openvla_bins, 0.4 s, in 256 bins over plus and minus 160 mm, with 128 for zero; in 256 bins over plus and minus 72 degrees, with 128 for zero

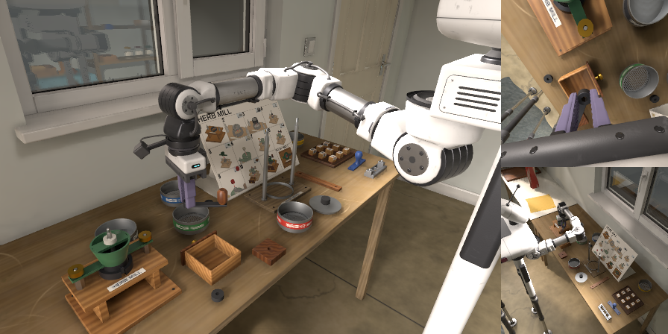R -142 73 730, -2 90 44, -56 -37 74, 19. Base. Camera 590, 2 -89 -45

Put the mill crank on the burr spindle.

83 127 101 129 101 114 0 128 128 128
